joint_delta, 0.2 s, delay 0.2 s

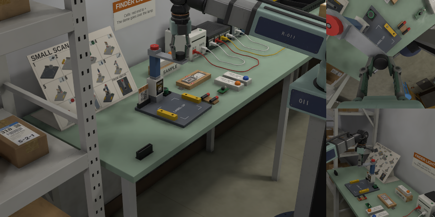R joints 71 103 60 60 0 -103 60, 229 -536 247, 0 0 -100, -75 67 0, 36. Torso joints 654. Base. Camera 1519 478 926, -66 -57 -49, -64 76 -1

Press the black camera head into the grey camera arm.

R500482499499500518500464
